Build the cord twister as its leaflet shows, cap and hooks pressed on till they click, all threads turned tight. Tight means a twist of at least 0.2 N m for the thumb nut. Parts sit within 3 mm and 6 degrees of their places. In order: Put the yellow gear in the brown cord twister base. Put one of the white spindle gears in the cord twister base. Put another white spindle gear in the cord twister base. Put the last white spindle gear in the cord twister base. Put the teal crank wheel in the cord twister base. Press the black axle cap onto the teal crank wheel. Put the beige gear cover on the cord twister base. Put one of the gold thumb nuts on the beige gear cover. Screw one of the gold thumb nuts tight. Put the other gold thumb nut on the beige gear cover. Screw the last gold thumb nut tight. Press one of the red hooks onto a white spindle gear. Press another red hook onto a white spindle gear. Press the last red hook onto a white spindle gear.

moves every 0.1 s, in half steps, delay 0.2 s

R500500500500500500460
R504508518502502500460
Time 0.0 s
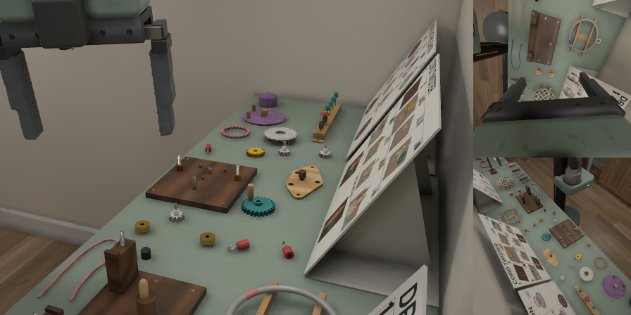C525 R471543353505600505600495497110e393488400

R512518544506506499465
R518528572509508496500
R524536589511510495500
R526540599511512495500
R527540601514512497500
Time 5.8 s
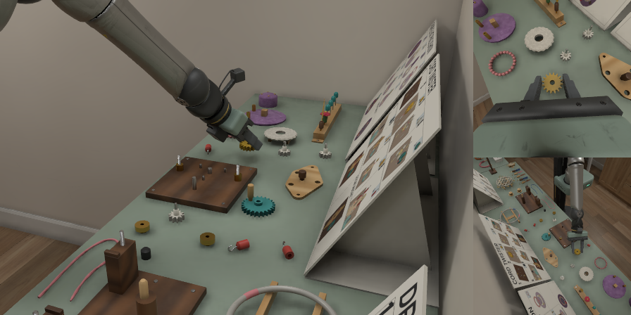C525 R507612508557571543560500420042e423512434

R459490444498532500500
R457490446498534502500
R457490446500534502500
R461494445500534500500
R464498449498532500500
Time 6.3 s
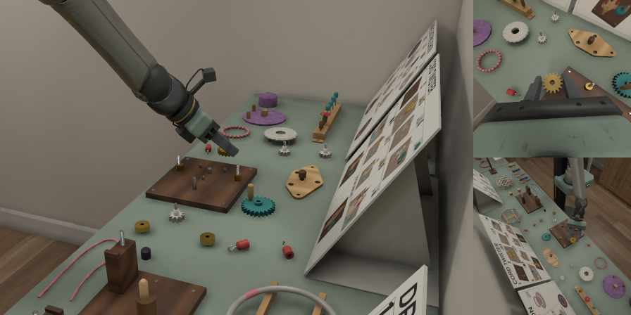C525 R495609493567571523532500405042e414502430

R474510465498522500500
R488520482500510500500
R497518495500504500500
hold
hold
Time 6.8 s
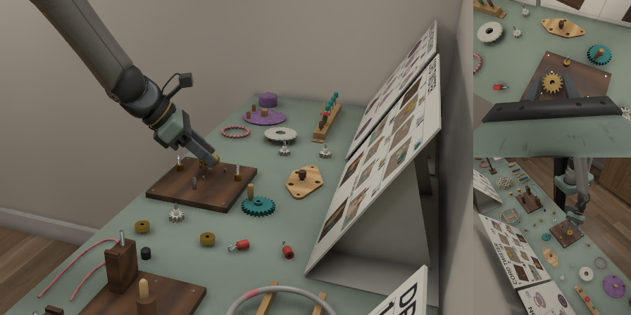C525 R489611483570571509513500401042e412501431

hold
hold
R500504502
R502508502
R502510502
R500508500
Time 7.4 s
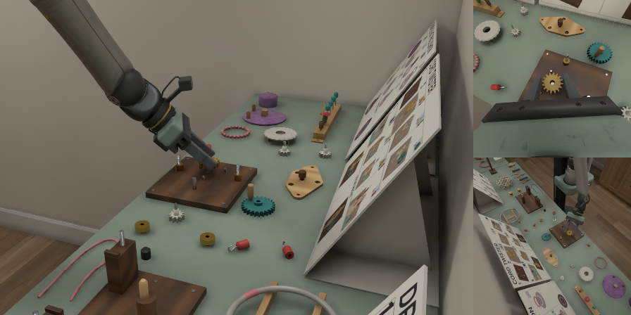C525 R489612483570571509512500401042e412501432

R500508500
R500508500
R500508500
R500508500
R500510500
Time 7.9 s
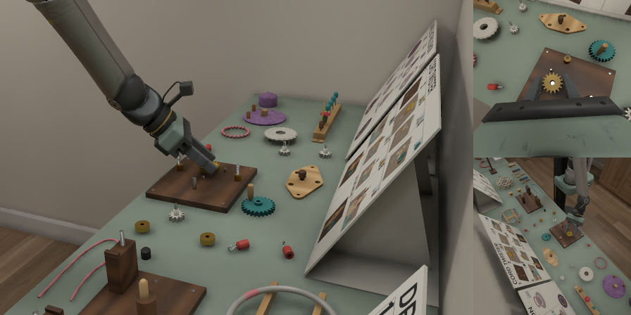C525 R489614483570571509512500401042e414503432

R500508500500500500510
hold
hold
hold
hold
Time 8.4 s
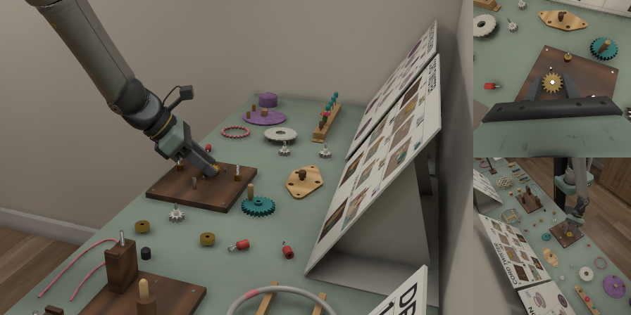C525 R489616483570571509513500401042e415504432

hold
hold
hold
R505472503
R515448511500498500500
R540456532500494500500
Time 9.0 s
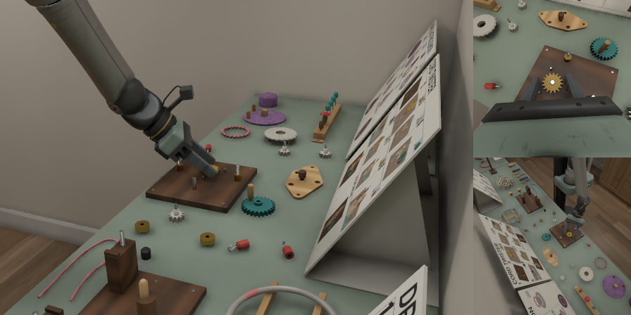C525 R489614484570571509512500401052e413502432

R570478554500492498471
R585492567502490498500
R585494569501488496500e550550520
R587498569501488496500
R589498568501488496500
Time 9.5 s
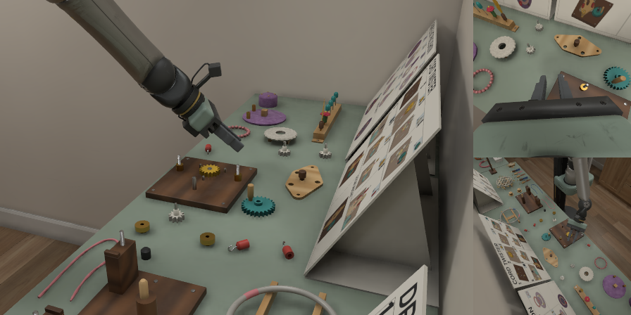C525 R507607498570570514520500402023e420509436

R587498569501488496500
R582502564501488496500
R558514546502492498500
R532524524502496498500
R513518511
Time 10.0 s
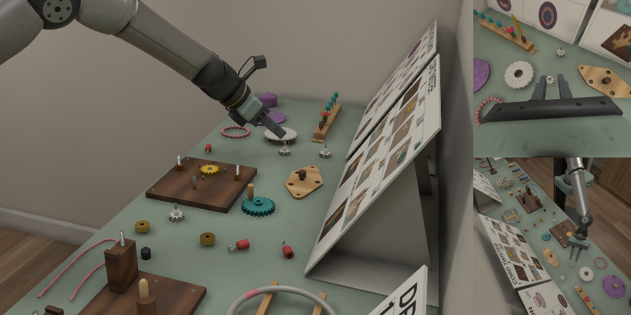C525 R528608514570568521530500404023e432527443

hold
hold
hold
R500516500
R502530502500500500493
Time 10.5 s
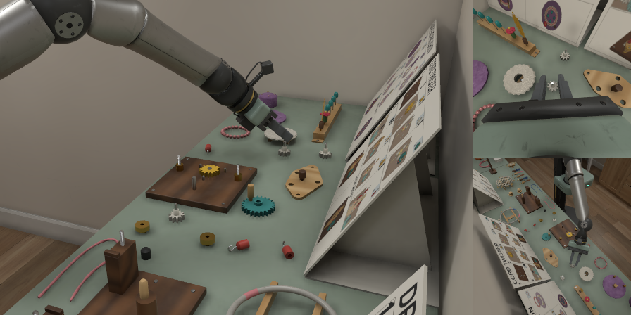C525 R530610516571567522530500405023e433530444

R502532502
R500520500
R500510500
hold
R500502500
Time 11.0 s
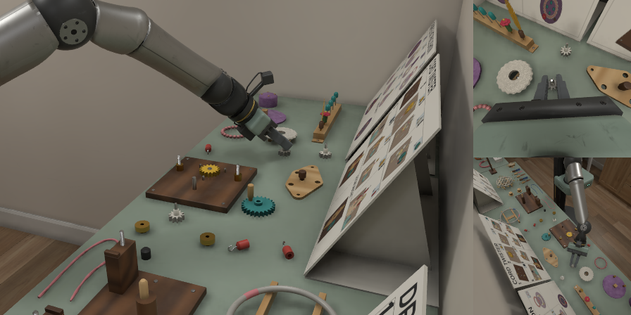C525 R530616516571567522530500405016e434533446

R500500500500500500494
hold
hold
R500500500500500500495
R500500500500500500495
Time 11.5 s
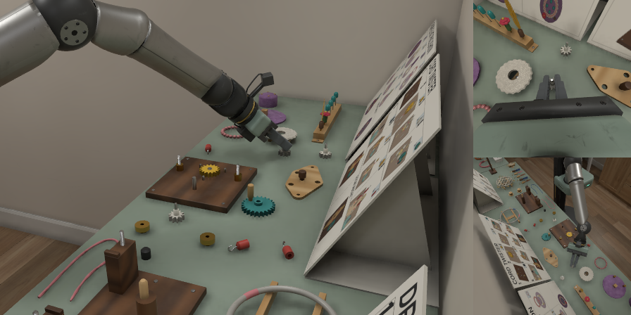C525 R530617516571567522530500405010e434533446

R500500500500500500495
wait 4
R493480495500498500500
R482460486
R460462466500494500500
R441480446500492500500
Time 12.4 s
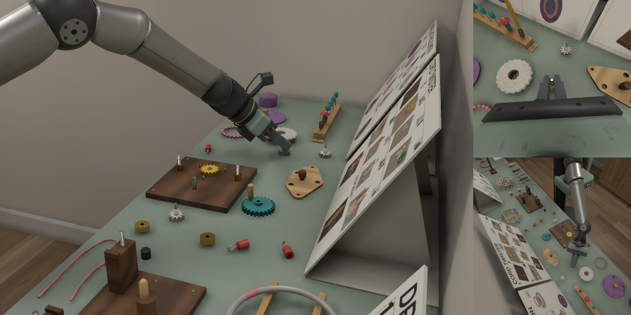C525 R529614515571567523531500405009e433529444

R430486434500490500500e462426451
R428490434500490502500
R430492434500490502500
R428492436498490502500
R428492434498490500500
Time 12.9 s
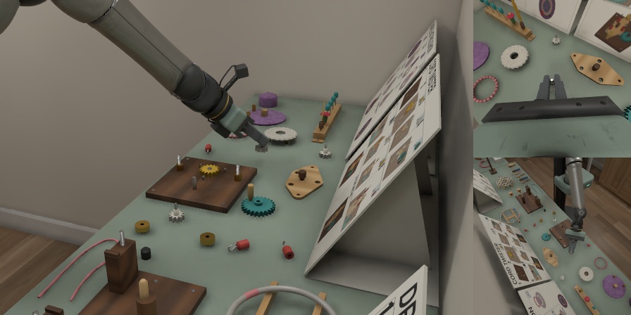C525 R513608500569567529539500408009e423510430

R433496439500490500500
R456510459
R479522480
R493518495500498500500
hold
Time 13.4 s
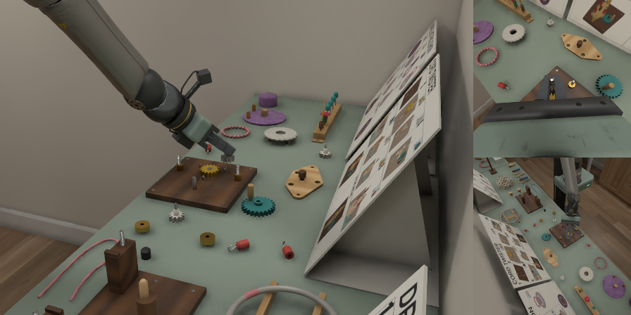C525 R497608485566567534545500411009e419504416

hold
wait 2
R502502502
R502504502
R502508500
R500510500
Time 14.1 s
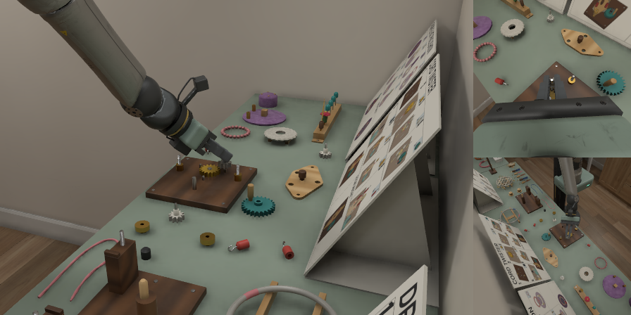C525 R496610485566567534546500411009e421505415

R500510500
R500510500
R500510500
R500508500500500500513
hold
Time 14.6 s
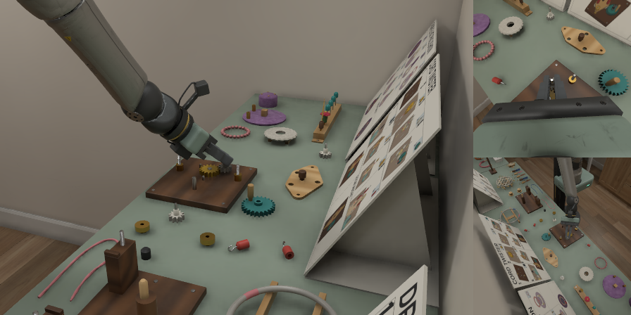C525 R496612485566567534546500411009e423507415

hold
hold
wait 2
R499474496500502500500
R495452489500506502500
R480458468499516504500
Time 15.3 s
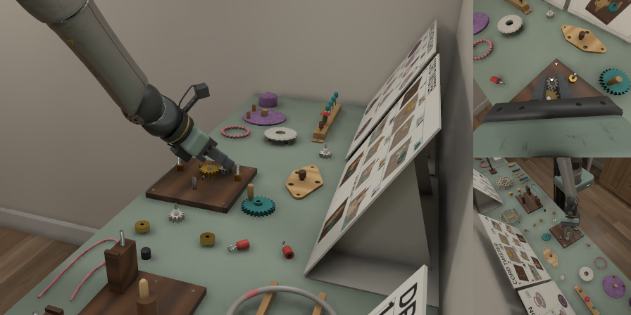C525 R497611485566567534546500411022e421506415

R470480441499528504500
R466492430499532504500
R465500426499534504500
R462504424499536506500
R462504424499536506500
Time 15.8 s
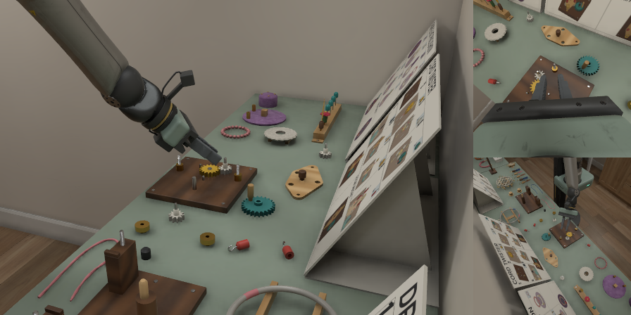C525 R489605470570569517523501403022e408496416

R463504426499534504500
R463504426497534507500e474486494
R463506426497534507500
R466510430499532504500
R477520452499524504500
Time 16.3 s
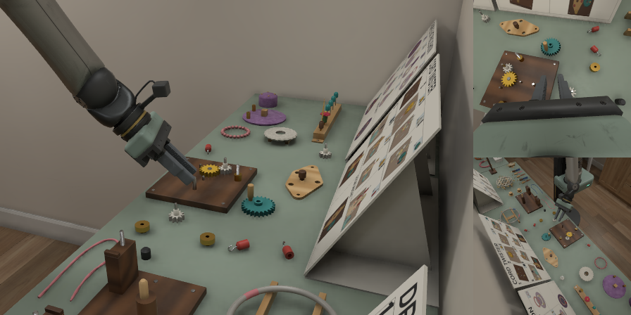C525 R479606449568573494491501400022e400491415

R488526476498512502500
R496518491
R497506497500502500500
hold
hold
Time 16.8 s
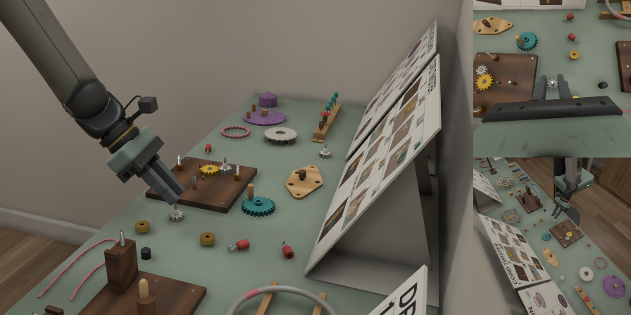C525 R475610442566574486479500402022e401491415

R504516501
R507530503500500500494
R505530503
R500520502
R500512500
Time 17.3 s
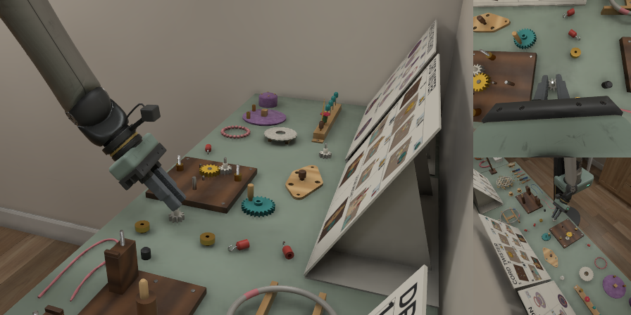C525 R476615443565574486479500402016e406494415

R500506500
hold
hold
R500500500500500500494
hold
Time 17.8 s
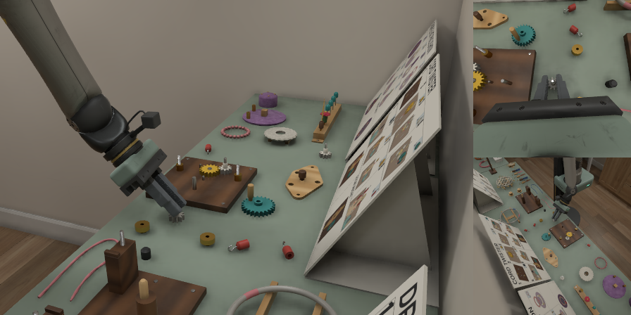C525 R476617443566574486479500402016e408495416

hold
hold
R500500500500500500495
R500500500500500500495
R500500500500500500495
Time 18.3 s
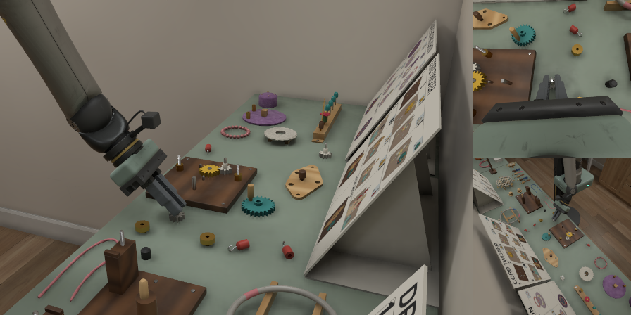C525 R476617443566574486479500402009e408495416

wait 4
R501472504500498500500
R503446512500494500500
R510446537500482500500
R520462563500470500500
R523472575500464500500
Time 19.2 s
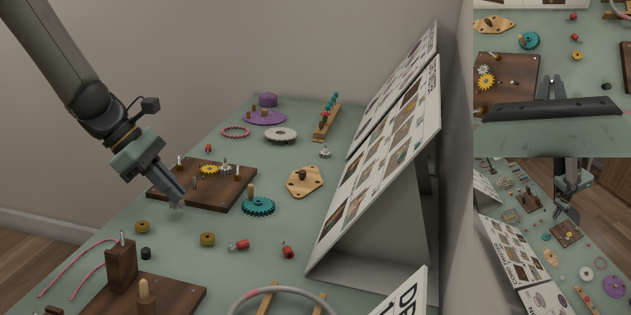C525 R477608447566574490485500401009e400491416

R521478577500462500500e503502497
R523480577500462500500
R523484575502464500500
R520500571502466500500
R519518559502470500500
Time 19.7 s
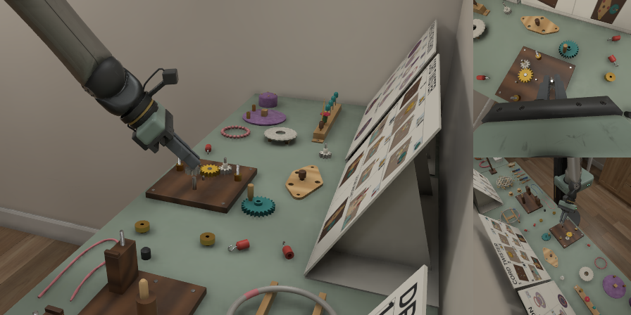C525 R483602468566574513520500402009e401492417

R512534534500482500500
R503540512500494500500
R498526502
hold
R500500498
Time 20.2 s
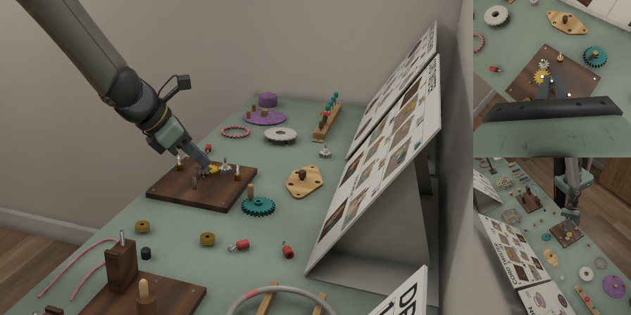C525 R486610476563574523534500406009e411498417

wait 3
R502500500
R504502501
R502506502
R500508500
R500508500
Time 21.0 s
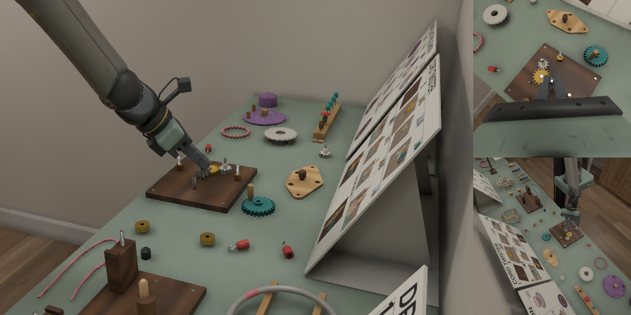C525 R486610476563574523534500406009e412498417

R500510500
R500510500
R500512500
R500508500500500500513
hold
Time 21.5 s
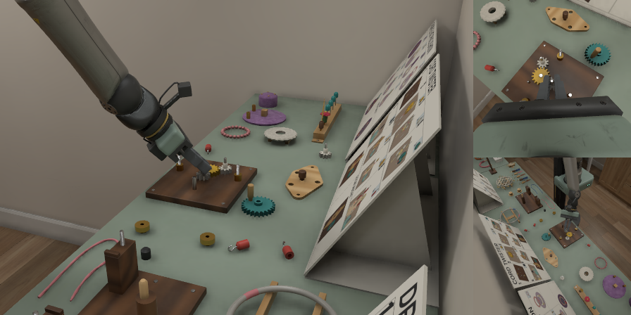C525 R486613476563574523534500406009e414500416

hold
hold
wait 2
R505472503
R516448509
R547456526501498496500e495496513
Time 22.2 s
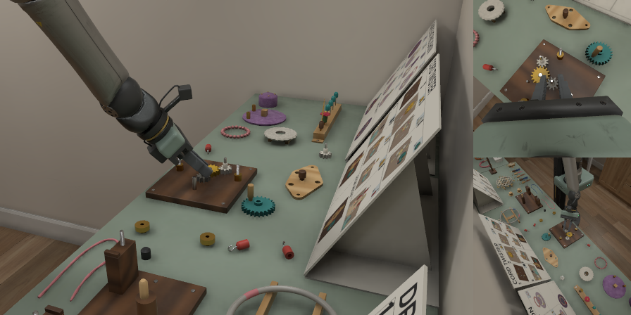C525 R486611476563574522533500406022e412499417

R580482544503496495500
R595498550503496495500
R594498555503496493500
R598500552503496493500
R598502554503496493500
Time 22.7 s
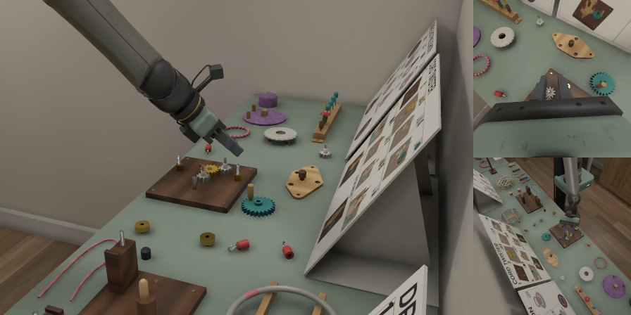C525 R507605487565571526536500407022e419505424

R598502554503496493500
R598502554503494493500e557574518
R600500553503494493500e562586511
R600502551502496491500e559596515
R598502554502496491500
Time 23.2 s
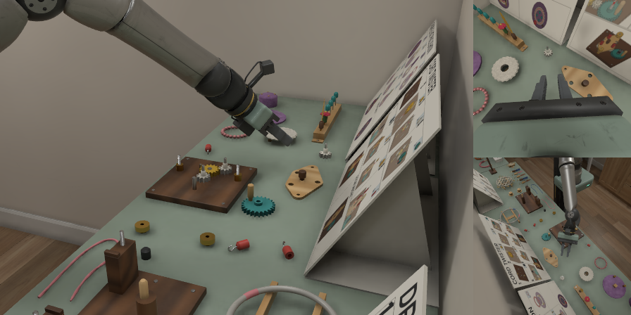C525 R533606502568567530540500409022e434524431

R593506549503496493500
R567518532503498495500
R535528517
R514518507
hold
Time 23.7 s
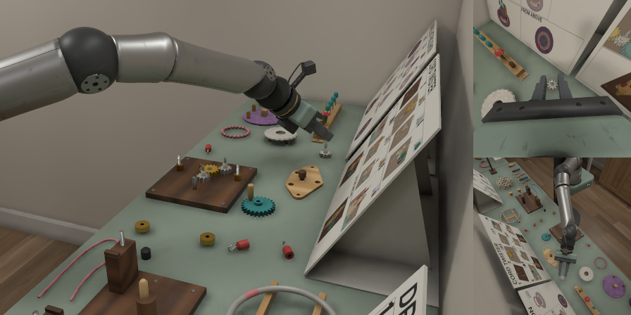C525 R553609513570564533543500410022e444550437

hold
hold
R500516502
R501530504500500500494
R503532505
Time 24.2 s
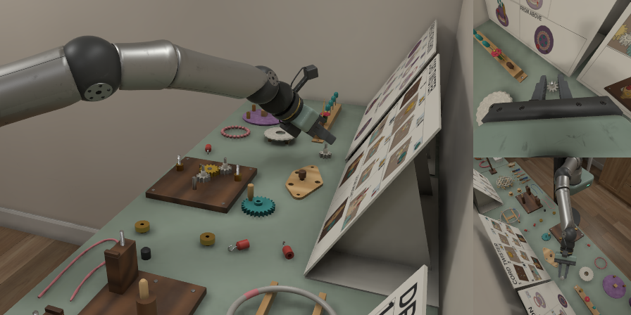C525 R554611513570563533543500410022e445551438

R502520502
R500510502
R498506500
R498504500
hold
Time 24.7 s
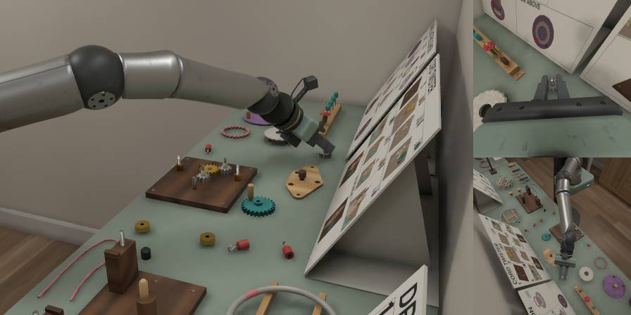C525 R554617513570563533543500410016e445555439

hold
R500500500500500500494
hold
R500500500500500500495
R500500500500500500495
hold
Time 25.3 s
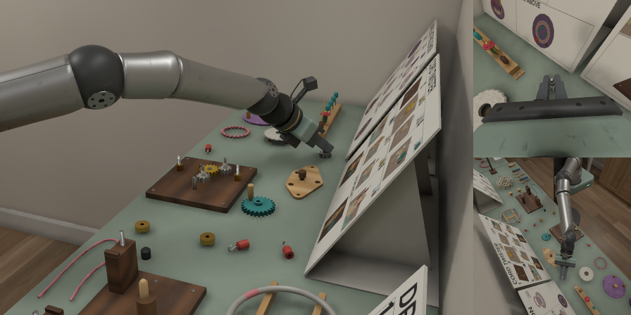C525 R554617513570563533543500410009e445555439

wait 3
R489478496
R474458492500498500500
R443462482500494498500
R416484474500494500500
R405492468500494502500
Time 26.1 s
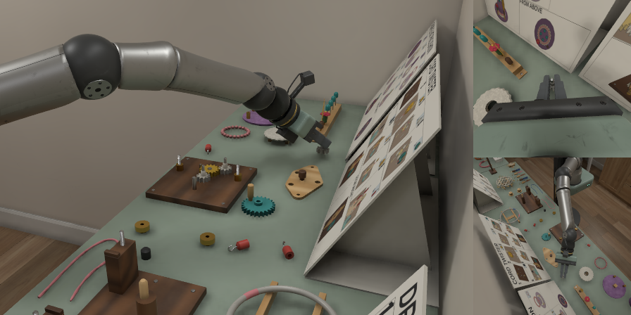C525 R550611512570563534544500410009e442542436

R404496466498494502500e451408484
R402498467498494502500e470434447
R402496465500494502500
R400492467500494500500
R399492471500492500500
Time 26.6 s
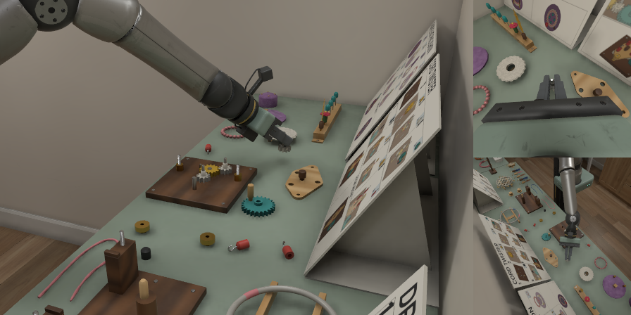C525 R524609503568563538549500413009e432519425

R399492471500492502500
R401492469500492502500
R401494469500494500500
R403496471500494500500
R430506479500494500500
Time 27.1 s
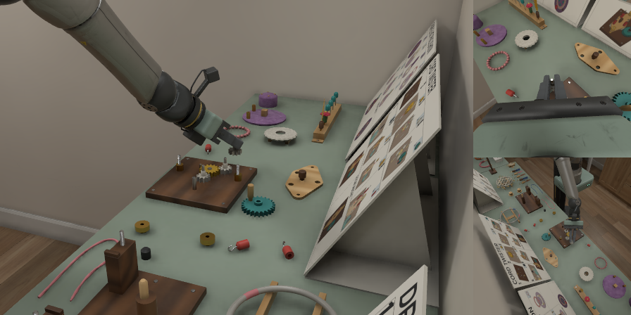C525 R496607494565563542555500416009e424509409

R463520490
R487520497
hold
R500500500
hold
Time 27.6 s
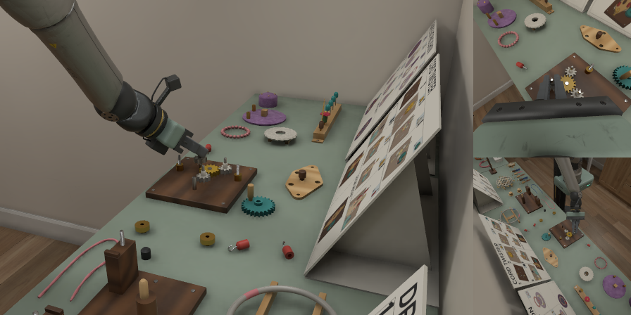C525 R483610490564563544557500418009e423508405

hold
R500500502500498500500
R503502503
R502506502
R500508500
R500510500
R500510500
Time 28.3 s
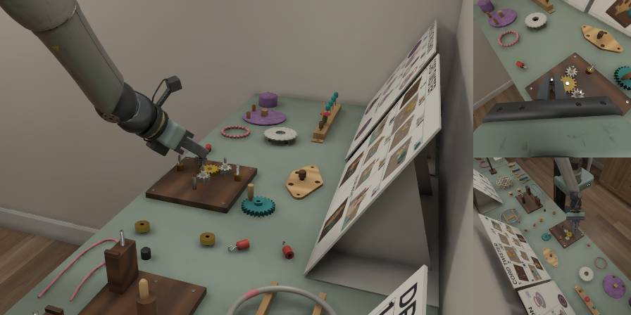C525 R483610491563563545558500418009e424509404

R500510500
R500510500500500500513
hold
hold
hold
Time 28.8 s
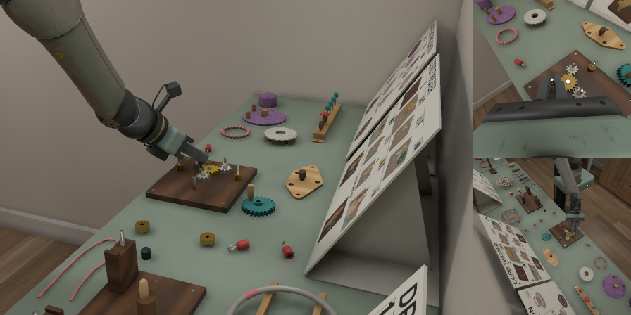C525 R483613491563563545558500418022e426511404

R502472500
R505446495500504500500
R521446473500514502500
R538464450499526504500
R548482438499534504500
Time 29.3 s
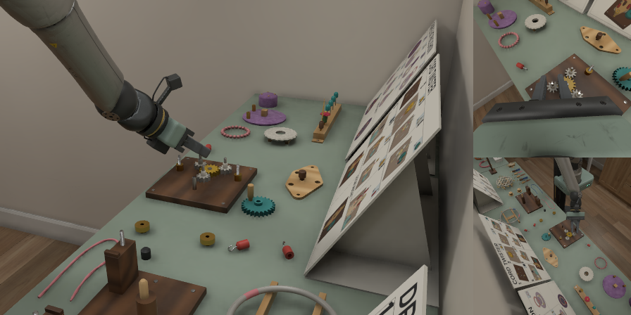C525 R484606489564563543556500417022e419504405

R549496436499536504540
R553504433497538505540
R552504431497538505540
R551506433499538506522
R553506433499538506500e515512505
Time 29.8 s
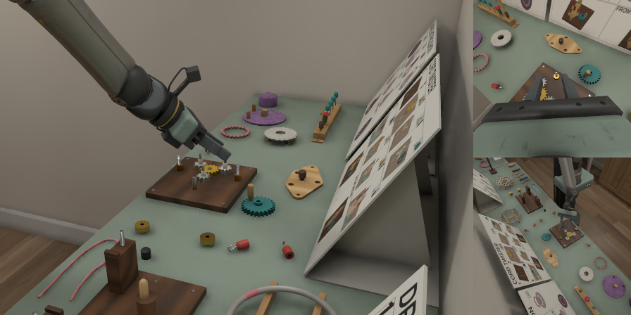C525 R497603472572567520526501403064e415501409

R551506435497536505500e521516501
R547510436497534505500
R533520456498526502500
R519524477500514500500
R508518490500506500500
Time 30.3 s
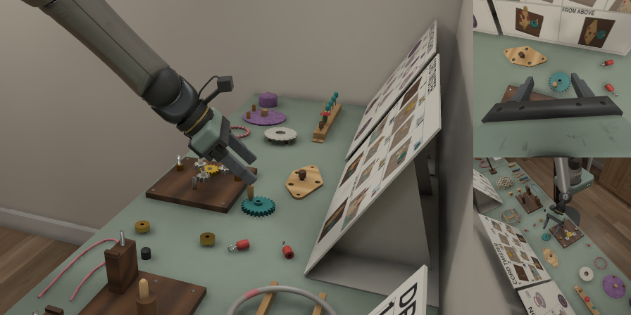C525 R511605454571571495493500400077e420505410

hold
hold
hold
R500522500
R502546502
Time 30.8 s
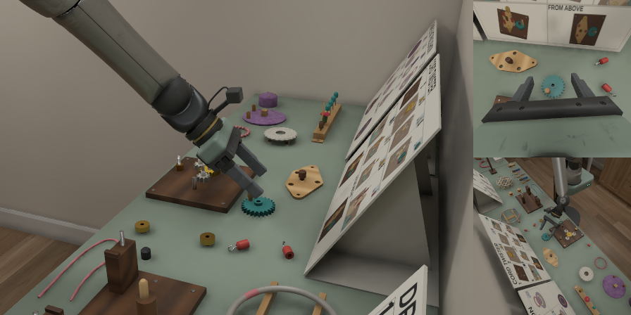C525 R513608452570571492488500401077e422507411

R502552502
R502542502
R500526500
R500512500
hold
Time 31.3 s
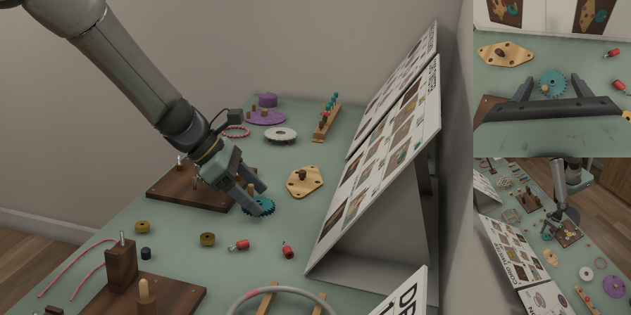C525 R513619453570571492488500401077e428513412

R500502502
R500500500500498500477
R500500500
hold
hold
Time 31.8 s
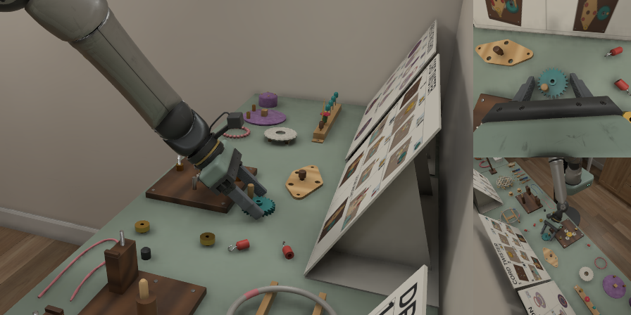C525 R513619453570571492489500401062e428513411

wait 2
R493476504500496500500
R481454508500490500500e469466489
R458454516500480500500e459458483
R444468523500470500500e455456481
R434470527500464500500e452458480
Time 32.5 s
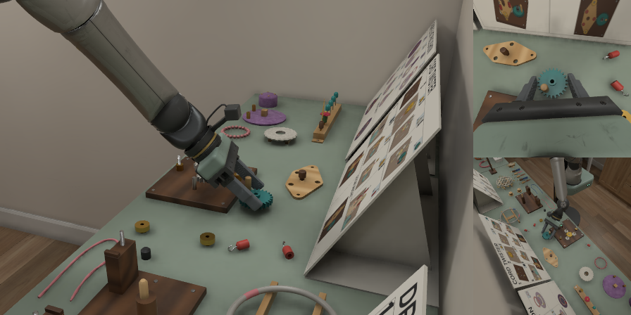C525 R510613454571570496495500400062e423507409

R434472527500464500500
R434474527500464500500
R435476529500464502500
R436482527500464502500
R442492523500466500500
